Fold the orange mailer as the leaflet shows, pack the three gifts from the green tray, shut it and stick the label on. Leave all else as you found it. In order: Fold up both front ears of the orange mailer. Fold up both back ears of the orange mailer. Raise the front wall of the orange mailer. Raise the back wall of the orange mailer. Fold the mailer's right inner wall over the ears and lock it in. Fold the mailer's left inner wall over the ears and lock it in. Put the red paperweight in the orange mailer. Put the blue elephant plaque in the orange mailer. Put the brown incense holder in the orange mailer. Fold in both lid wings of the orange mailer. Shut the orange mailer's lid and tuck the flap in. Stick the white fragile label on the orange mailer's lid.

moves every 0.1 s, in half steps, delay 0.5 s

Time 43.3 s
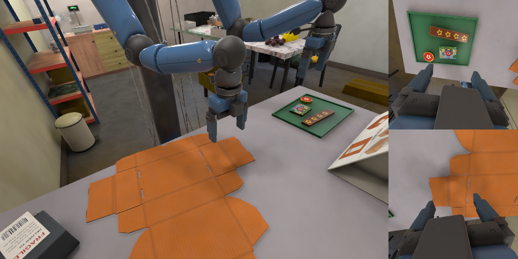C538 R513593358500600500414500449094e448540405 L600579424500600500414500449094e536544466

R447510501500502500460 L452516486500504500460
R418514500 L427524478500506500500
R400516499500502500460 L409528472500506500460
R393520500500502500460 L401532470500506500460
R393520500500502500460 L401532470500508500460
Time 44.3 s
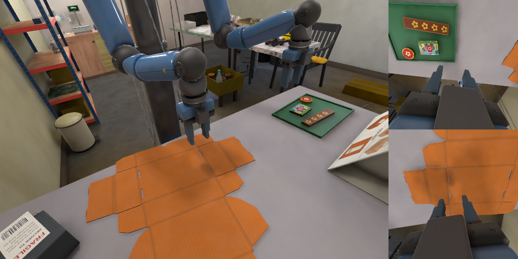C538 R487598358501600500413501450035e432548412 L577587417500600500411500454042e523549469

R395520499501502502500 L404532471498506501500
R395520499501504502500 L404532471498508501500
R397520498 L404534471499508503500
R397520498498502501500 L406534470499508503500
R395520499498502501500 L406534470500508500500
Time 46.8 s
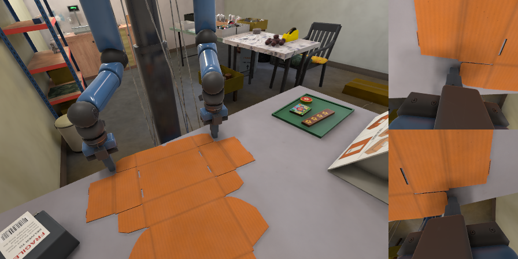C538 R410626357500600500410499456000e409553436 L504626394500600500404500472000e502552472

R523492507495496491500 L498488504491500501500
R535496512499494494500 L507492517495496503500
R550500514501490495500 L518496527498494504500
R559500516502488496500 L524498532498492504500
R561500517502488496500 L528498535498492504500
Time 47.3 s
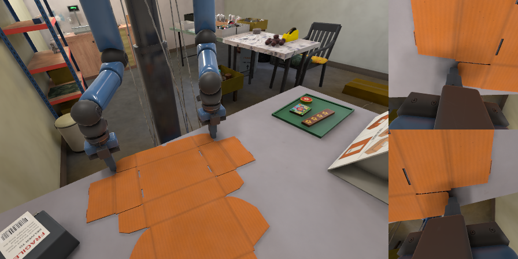C538 R411626357499600496410497456000e409553437 L503626394503600498404502471000e502552473

R561502517501488495500 L528498535498492504500
R561502517503488494500 L526498536498492504500
R559502516504488495500 L525498534497492502500
R550500514502488496500 L518496527497494502500
R540500513500492493500 L512496516495496503500
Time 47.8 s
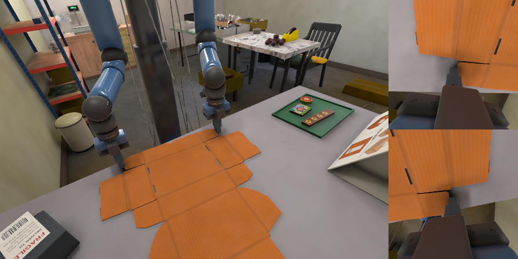C538 R420625359500600494413497450000e408553440 L510625402504600497407502465000e502553481

R527494510489494486500 L503492505484498496500
R517488509477496481500 L495486496472500489500
R513486511471498478500 L489482493466502485500
R514484512472500477500 L485482490466502485500
R513488513482510478500 L486486492470490492500
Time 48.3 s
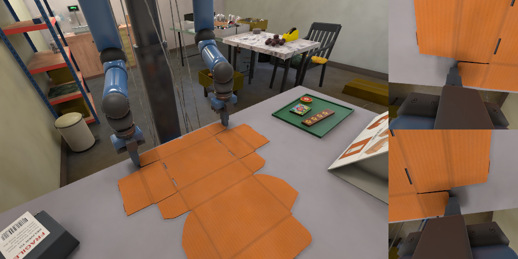C538 R433625361500600494418497443000e407553439 L518625412505600497410503457000e502553491

R512494512492518479500 L486488492478480502500
R513490511499514487500 L485484490487486505500
R518480510 L483476487
R525472515 L476470484
R533470520 L469468479
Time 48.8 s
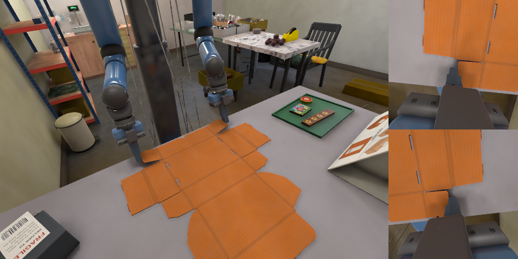C538 R435621362514595471417496445000e403551452 L518621412518595474412504453000e500552504

R539476523 L462474476
R542486524 L460484472
R545494517 L463492469
R546502515 L463500466
R542512517 L464512470
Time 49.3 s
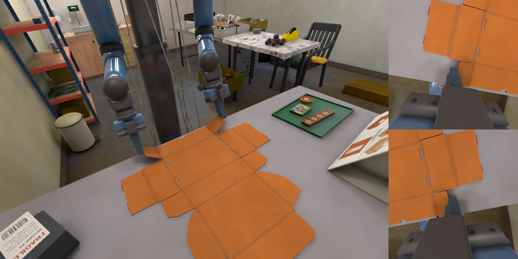C538 R439614364518593467412500452000e400549457 L514615410520593468416499446000e502551508

R539520519 L465522476
R535530519 L470530481
R528536516 L475536485
R519538512 L481536488
R511534507 L487534494
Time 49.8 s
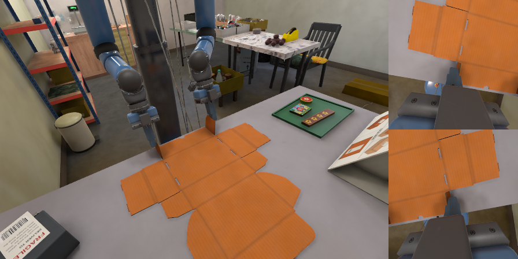C538 R450613370519593468412501452000e395549455 L504612402519593468416499446000e504552501

R505524504 L494526497
R503514501 L497516499
R501508502
R501508502500500500500 L500506500
hold
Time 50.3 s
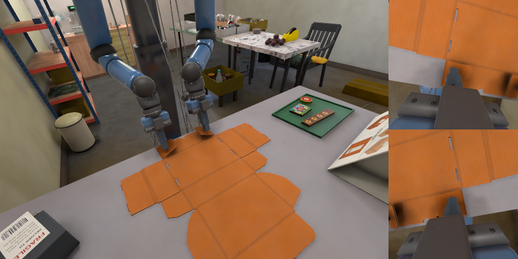C538 R458621374519593468412501452000e393550450 L497621398519593468416499446000e503553494

hold
R501490502 L500488500
R501468502 L500466500
R502444499 L499444498
R501432497 L502432499
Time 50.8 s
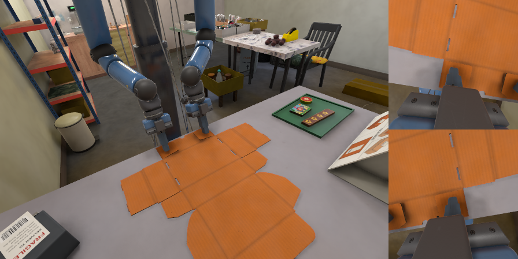C538 R458623374519593467412501452000e393550449 L496623397519593467416498446000e503553492

R500432488503500501500 L510430494502500499500
R503440473504498502500 L523438484505500501500
R509462441508498505500 L546462464509502504500
R514486413511498507500 L568486446513502506500
R514496399513496511500 L579498437514502508500
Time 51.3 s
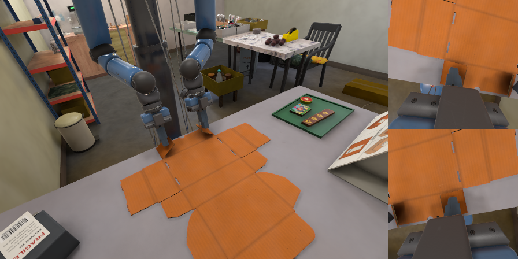C538 R458615374519593468412501452000e392550450 L496615397519593468416498446000e503553494

R514498399513496511500 L582500438514504508500
R509504402512496509500 L581504445516504507500
R504510405512496509500 L583510451516504507500
R499520408515494510500 L582520458514506508500
R495528410515492510500 L584528462514506508500
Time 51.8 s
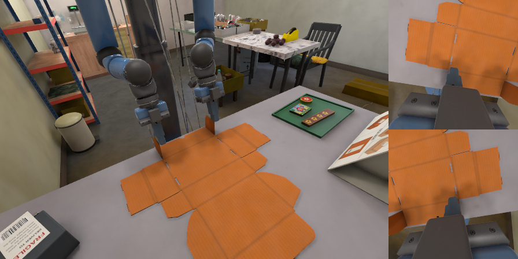C538 R461604357515596476414501450000e407553436 L511604387514596476415499447000e502553480

R494532411513492511500 L583534463516508507500
R493536414513494511500 L578536463516508507500
R493544430511496507500 L563544472512506505500
R495552449509496507500 L544552481506504503500
R495552473 L525552492504502502500
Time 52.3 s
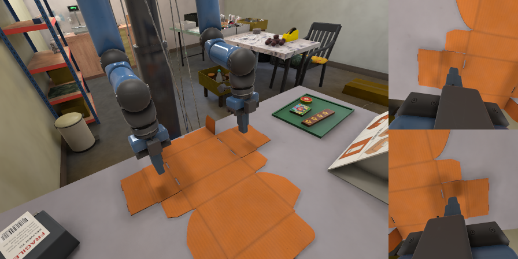C538 R462607333508599489416500446000e420551413 L531607374506599488413500451000e508549461

R498546492501498502500 L507544500
R498538504 L500534504
R500522504 L499522503
R499512503 L498512501
hold
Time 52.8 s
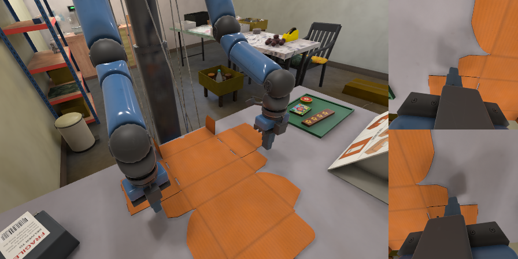C538 R461619313500600500419500441000e430537385 L549620366500600499410500456000e520537439

hold
L500502500
hold
R502502503 L497502499
R505502509 L492504498502500499500
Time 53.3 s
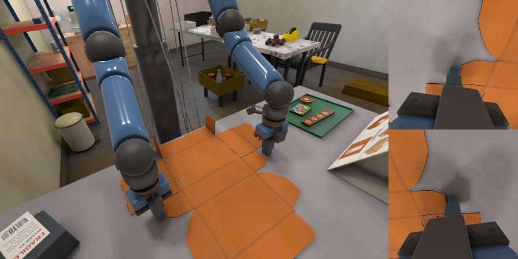C538 R460626313500600500419500441000e432532379 L549626367500600500410500456000e523532433

R510502513 L485504495
R513502511 L482504492
R511502507 L484504493
R509502504 L487504494
R509500504498500497500 L487502494496500500500
R509492504493500492500 L487494494490500499500
R509486504486500488500 L486488492483502494500
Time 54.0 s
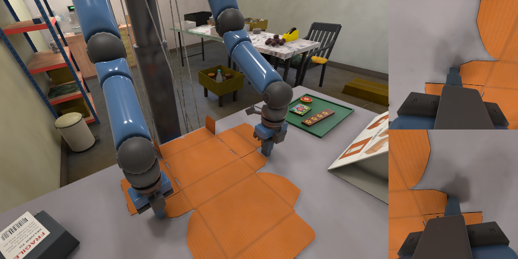C538 R461626314500600500419500441000e432533380 L548626366501600500410501456000e523531432

R510484506475498482500 L486482492474502488500
R512484509471498478500 L485482495468502484500
R513484511471498478500 L483482494465502484500
R513486511476506479500 L482486492469496491500
R512492509486518480500 L484492493476484498500
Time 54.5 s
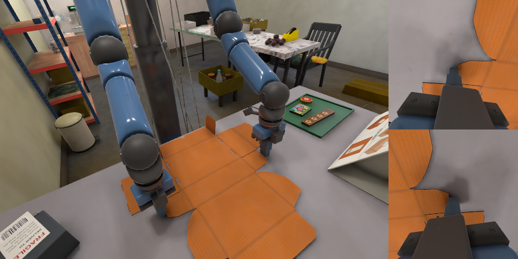C538 R462626315500600497419498442000e431536384 L547626366503600498411502455000e521534435

R512492509495516484500 L484490493485482502500
R515486510 L482482490493492504500
R522476513 L477474485
R529470518 L471468482
R537474523 L463472477
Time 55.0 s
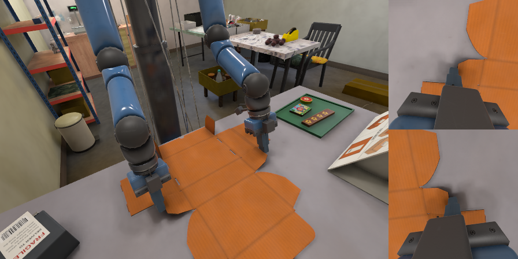C538 R463621315515595471417496445000e423547403 L546621365518595473412504452000e512546454

R540482525 L460482475
R544492523 L458492472
R543498521 L458498472
R539508523 L460508475
R538516524 L462516479
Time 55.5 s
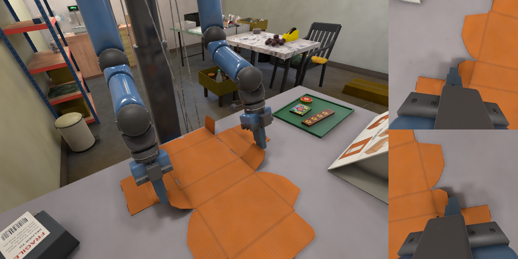C538 R467614318519593467413500451000e421549408 L542615363520593469416500445000e510548457

R536526521 L465526481
R529536518 L470534485
R521538511 L478538487
R514536508 L485538490
R508530505 L492530495
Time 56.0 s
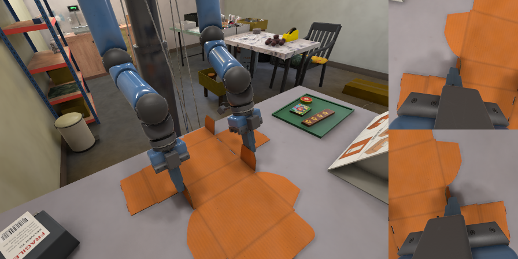C538 R478613324519593468413501451000e424549410 L531613356520593469416499445000e508546452

R504518502 L497518499
R501508502 L498510501
R501508502
hold
hold
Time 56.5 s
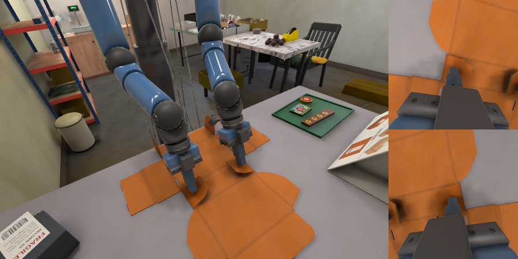C538 R485621329519593468413501451000e427549410 L524622352519593468416499445000e506543446

R501490502 L500492500
R501470502 L500472500
R502446499 L499448498
R501432502 L498434501500500500540
R497426506 L499430505500500500540
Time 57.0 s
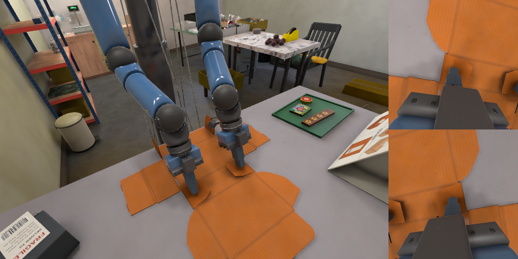C538 R485623329519592467413501451000e427548409 L524623352520593468416499445000e506543445

R489432513499500498526 L496436514503500501540
R469460537492500495500 L489458544506502503540
R450488565487500494500 L482482576513504506540
R441498577486500492500 L479502594516502507540
R438498581486498492500 L479520589514502508540
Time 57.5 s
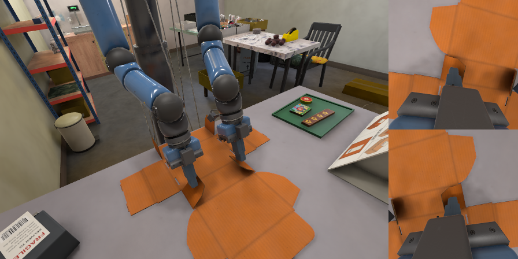C538 R485613329519593468413501451000e426549411 L523614351519593468416499445000e505544448

R440500580486498492500 L485554560511502507540
R441502577484498493500 L495578526509500504540
R442502574484498493500 L500578507506500503540
R442502574486498492500 L500564500504500502539
R441502577486498492500 L500546500
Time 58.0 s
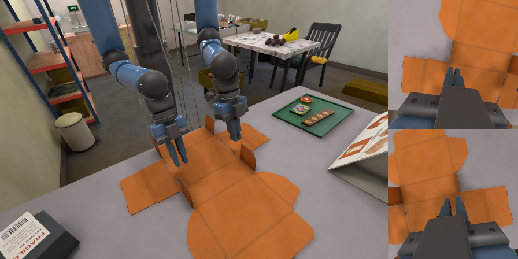C538 R476603341524589461413501451022e413553428 L520604366515596476415500447012e504549460

R441502577486500492500 L500532500
R447504568486500492500 L499524503
R461512551486498492500 L499524503
R486524515486498492500 L499526503
R507532484490500494500
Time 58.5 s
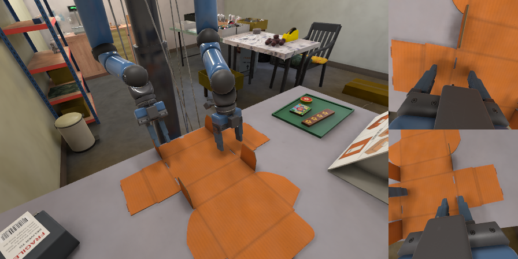C538 R459603363531581449414501449026e392549455 L518622374511598483415500448084e504550463

R512526474494500497500
R511518479496500498500
R506510490
hold
R502502496500500500500
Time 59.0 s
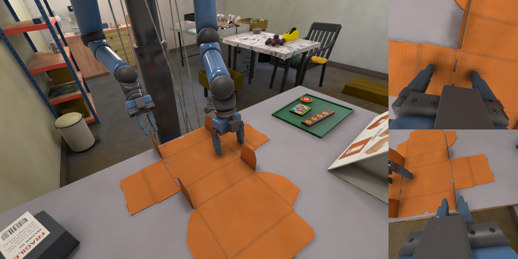C538 R447606378537570439415500448026e377538471 L518625374511598482415500448094e505549461

R502502496
hold
hold
hold
R501500495
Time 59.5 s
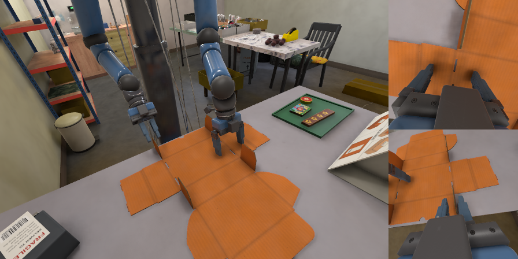C538 R449610375539567437415500448026e380541469 L518625374511598482415500448094e505549461

R502502492
R502502492
hold
hold
R500502496500500500497
hold
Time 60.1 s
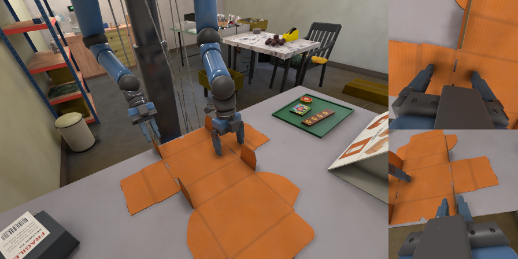C538 R449610375539567436415500448026e380541469 L518625374511598482415500448094e505549461

hold
R502502496
R502502496501500502497
hold
R502500496500500500497
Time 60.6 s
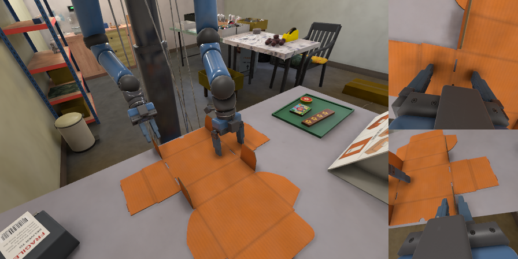C538 R449610374539567436415500448026e381541469 L518625374511598482415500448094e505549461

hold
R502502496502500499497
hold
R500502496500500500497
hold
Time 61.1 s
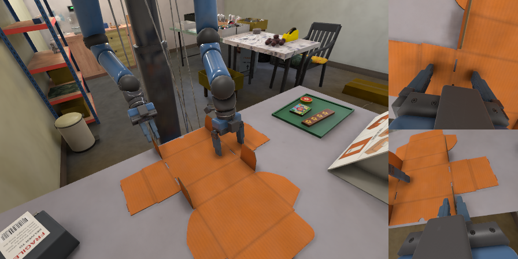C538 R449610374538567436415499448020e380541469 L518625374511598482415500448094e505549461

R502502496501500502497
R502502496
R501502495500500500497
hold
R501502495503500501500
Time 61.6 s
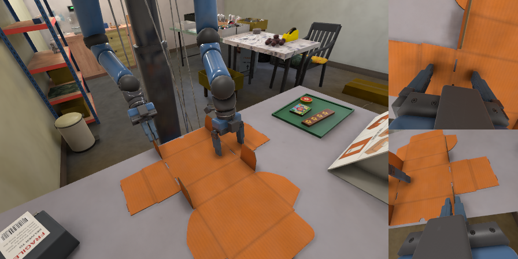C538 R449610374539567436415500448011e381541469 L518625374511598482415500448094e505549461

R506498490510500506500
R508496486518500510500
R511494479524500516500
R513494478527500519500
R514494476529500518500
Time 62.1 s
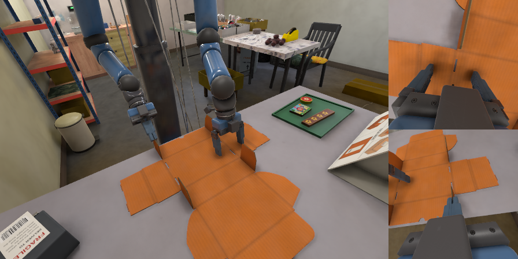C538 R449610374539567436415500448002e380541469 L518625374511598482415500448094e505549461

R514496476528500516500
R514498473528500516500
R514498473528500516500
R516500472528500516500
R516502472526500517500
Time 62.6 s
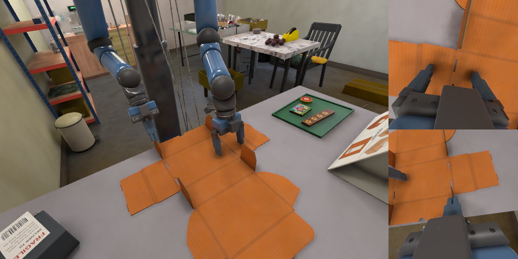C538 R451608371530581450415499448002e387545463 L518625374511598482415500448094e505549461

R516504472526500517500
R516504472526500517500
R516506472526500517500
R516508472528500516500
R516510472528500516500
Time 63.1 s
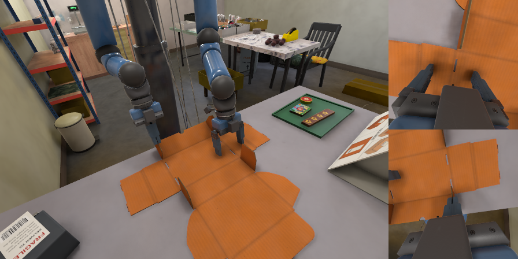C538 R454606366515596476415500448002e400552446 L518625374511598482415500448094e505549461

R518514468523500515500
R523520461515500510500
R528528453508500505500 L499526503499500498500
R529536450500500500509 L499526503494500494500
R526540454 L499524503488500491500
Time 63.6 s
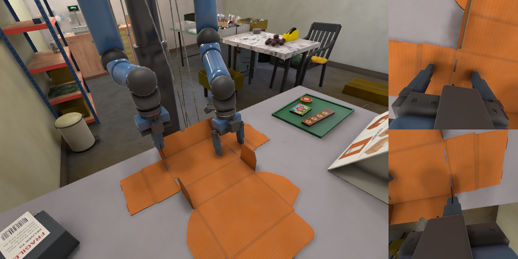C538 R457607361498600504415500448002e415553424 L518625374511598482415500448094e505549461

R520538463 L499524503484500489500
R514530473 L499524503480500486500
R509518483 L499524503477500485500
L499524503480500486500
L499524503488500491500
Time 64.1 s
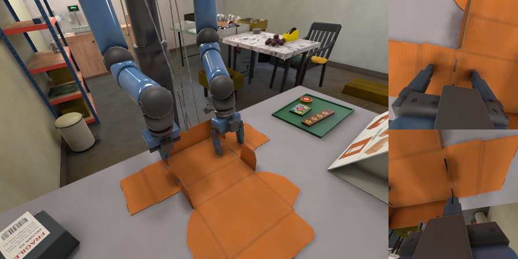C538 R462611353487597521415500447003e427547406 L518625374513597479415500448094e504550463

L499524503492500495500
hold
hold
R501504495500500500500
hold
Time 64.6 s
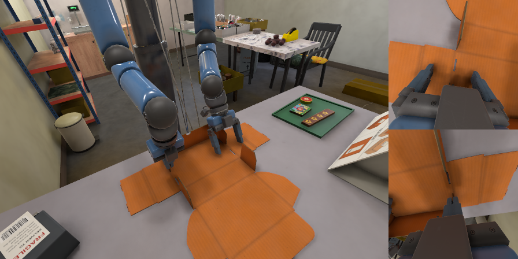C538 R465616349488598519415500447003e429546403 L518624374526587458415500448094e502552475

hold
hold
R501502497
hold
hold
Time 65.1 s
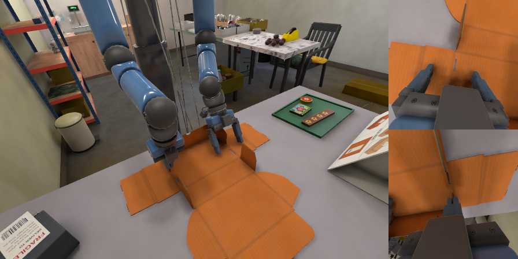C538 R465616349488598519415500447002e429546403 L518624374526586457415500448094e502553476

hold
hold
R501502497500500500521
hold
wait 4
R501494495499500498500
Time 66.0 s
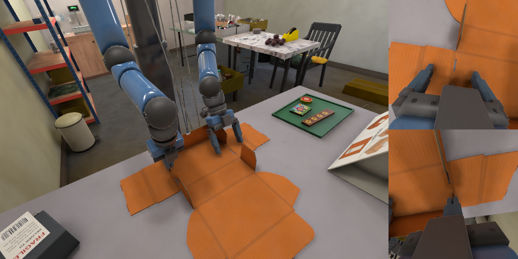C538 R465616349488598519415500447003e428546404 L518624374527586456415500448094e502553476

R502474492494502497500
R508458482490502494500
R521454464489500493500
R532462444489500493500
R542480426490500494500
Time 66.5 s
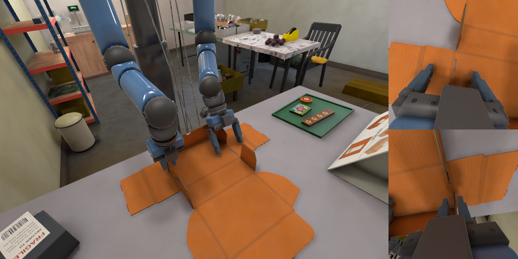C538 R465615349489598518415500447023e428546404 L518624374526586457415500448094e502553476

R549494418492500495500
R552496416491500493500
R546500421491500493500
R539508433492500495500
R529520450494500497500
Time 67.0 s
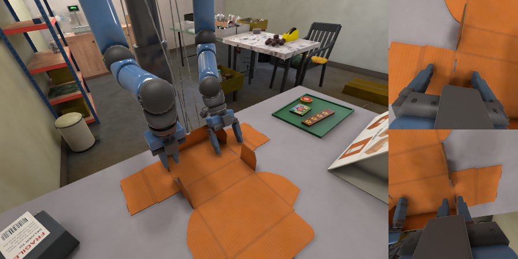C538 R470605340495600508414500448023e429546403 L518624374527586456415500448094e502553476

R515532475
R506536490
R501530495
R501520497
hold
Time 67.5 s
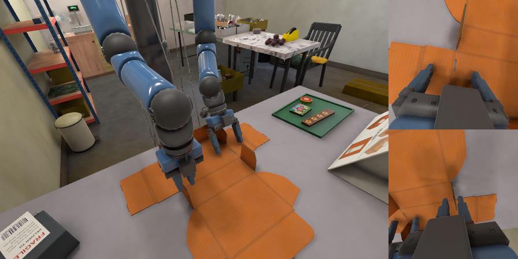C538 R482605320499600501415500448023e439535387 L518624374527586457415500448094e502553476

hold
hold
hold
hold
R502504496
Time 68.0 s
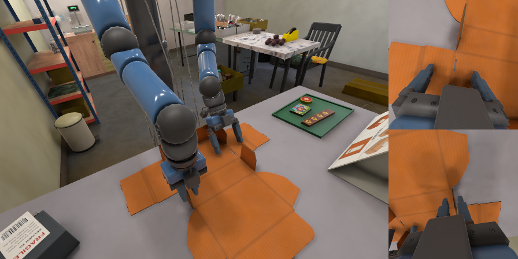C538 R483612319500600500415500448023e442531382 L518624374527586457415500448094e502553476

hold
R502504496
R501504497
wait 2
R501502497
R499502498500500500497
R499502498
hold
R501502497502500499497
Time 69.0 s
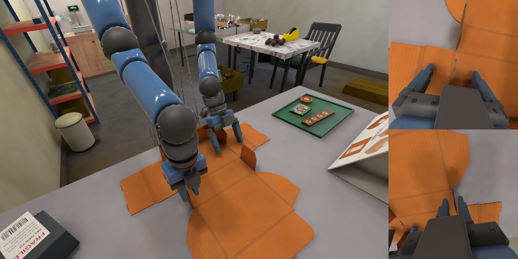C538 R483612319500600500415500448023e442531383 L518624374527586457415500448094e502553476

hold
R501504497500500500497
hold
R502504496500500500497
hold
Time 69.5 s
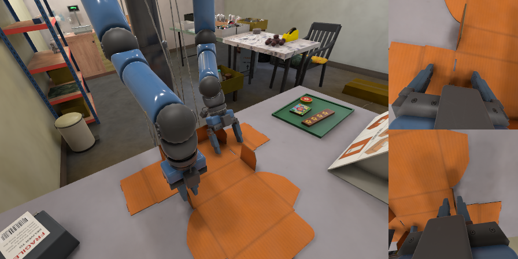C538 R483612319500600500415500448017e441532383 L518624374527586457415500448094e502553476

R501502497500500500497
hold
R501504497501500502497
hold
hold
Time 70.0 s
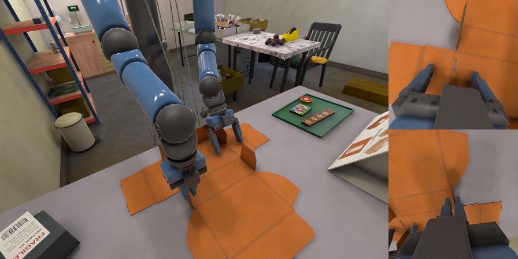C538 R483612319500600500415500448011e441532383 L518624374527586457415500448094e502553476

R500502496502500499500
R499500498494500494500
R498496504485500490500
R493492509477500485500
R491490512472500484500
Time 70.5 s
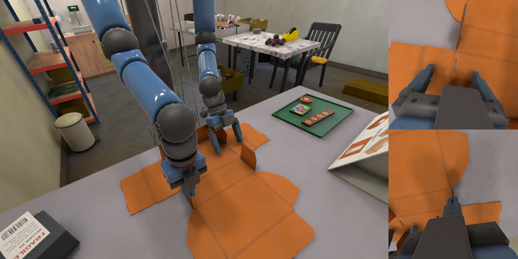C538 R483612319500600500415500448002e441532383 L518624374527586457415500448094e502553476

R490490515468500482500
R490490515470500481500
R489492516470500481500
R490494518470500481500
R488496519471500482500
